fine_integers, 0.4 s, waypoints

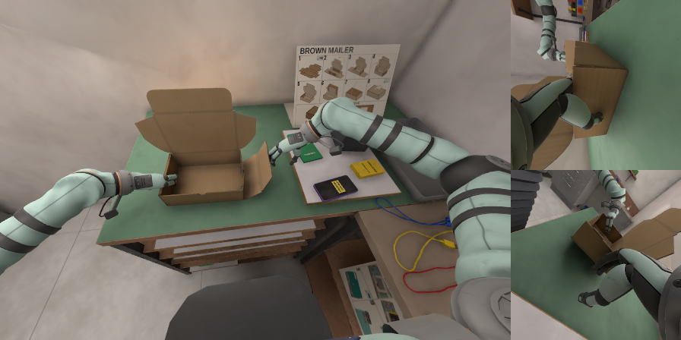R 492 -157 72, 1 8 -100, 5 100 8, 47, tips 13 9 104, 18 69 105, 3 69 105. L 496 209 29, 60 -17 -78, 6 98 -17, 4, tips 7 -33 102, 17 -49 104, 3 -51 104. Base. Head -8 44. Camera 158 -12 503, 59 -10 -80, -14 -99 2
49239,-15652,7242,786,31315,1283,4732,1251,938,10425,1800,6914,10489,340,6944,10493,49647,20909,2904,36,24802,-2354,422,727,-3301,10158,1703,-4880,10400,338,-5086,10405,0,0,0,-1382,7664

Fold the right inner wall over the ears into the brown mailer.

48813,-9102,9741,1059,31120,3673,4732,1256,949,10427,1754,6886,10495,311,6951,10490,49628,20959,2181,115,24817,-2325,56,1375,-4426,9811,1690,-4036,10079,359,-4761,10269,-2,8,0,-1364,7671
